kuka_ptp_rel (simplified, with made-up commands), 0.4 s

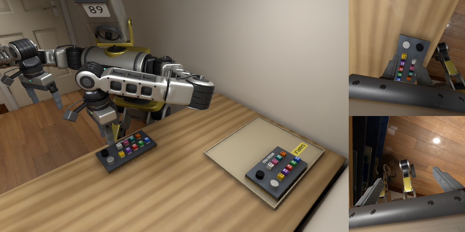R joints 102 52 -74 129 -68 105 -99, 306 -175 138, 0 0 -100, 0 -100 0, 110. L joints 102 43 -81 110 -76 103 39, 395 155 131, 0 0 -100, -50 -87 0, 37. Torso joints 267. Base. Camera 775 509 563, -76 -26 -59, -32 95 0

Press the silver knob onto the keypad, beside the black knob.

R: PTP_REL {A1 -0.02, A2 0.04, A3 0.00, A4 -0.18, A5 0.00, A6 0.05, A7 -0.20}
L: PTP_REL {A1 9.67, A2 6.89, A3 1.01, A4 12.89, A5 12.26, A6 0.96, A7 8.14}
L: GRIP(59.9)
